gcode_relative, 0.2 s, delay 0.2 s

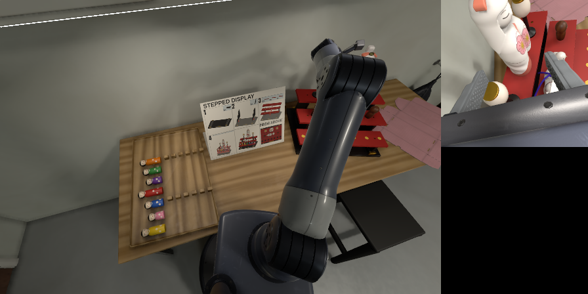R 749 -295 362, 43 -72 -55, -88 -47 -7, 81. Base. Head 6 57. Camera 12 160 825, 54 6 -84, 10 -99 0

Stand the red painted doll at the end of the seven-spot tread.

G91 G1 X-27.9 Y38.2 Z6.3 A2.7 B-3.9 C-6.7 S41.8
